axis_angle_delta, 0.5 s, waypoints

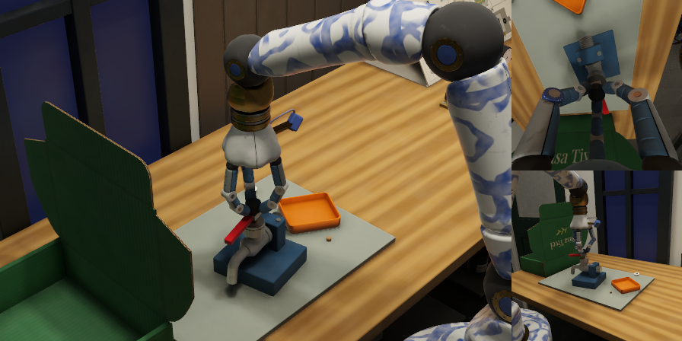R 503 -17 158, -1 0 -100, -69 72 0, 18, tips 0 -17 147, 15 9 146, -14 9 146. Base. Camera -108 898 957, 46 -69 -56, -84 -55 -1

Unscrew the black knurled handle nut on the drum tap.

position: 0.0 -0.1 0.1; rotation: 0.00 0.01 1.00 43.1; gripper: 0.4; thumb: 0.0 2.1 -1.1; index: -2.6 -1.6 -1.8; middle: 2.4 -1.5 -1.7
base: 0.0 0.0 0.0
